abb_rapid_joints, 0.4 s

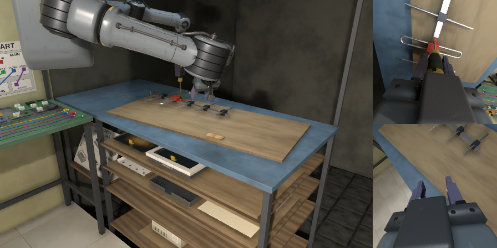R joints 70 23 -85 88 -47 5 58, 501 91 211, 0 71 -71, 100 0 0, 50. L joints 89 44 -113 33 -76 19 27, 565 575 194, 0 0 -100, -81 -58 0, 33. Torso joints 588. Base. Camera 66 -1032 568, 29 88 -38, 95 -32 0
T_ROB_R: MoveAbsJ [70.2,23.1,-84.9,87.7,-46.8,4.6,58.5], vmax, fine, tool0;
T_ROB_R: g_MoveTo 50.3;
T_ROB_L: MoveAbsJ [88.8,43.5,-113.2,32.8,-75.7,19.5,27.4], vmax, fine, tool0;
T_ROB_L: g_MoveTo 33.1;
Set_torso [587.5];
Set_base [0.0,0.0,0.0];

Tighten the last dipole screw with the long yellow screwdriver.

T_ROB_R: MoveAbsJ [70.5,23.2,-84.6,88.1,-47.2,4.6,58.9], vmax, fine, tool0;
T_ROB_L: MoveAbsJ [90.0,43.6,-115.3,33.6,-75.5,21.1,79.0], vmax, fine, tool0;
T_ROB_L: g_MoveTo 23.2;
Set_torso [583.0];
Set_base [-0.1,0.1,0.0];
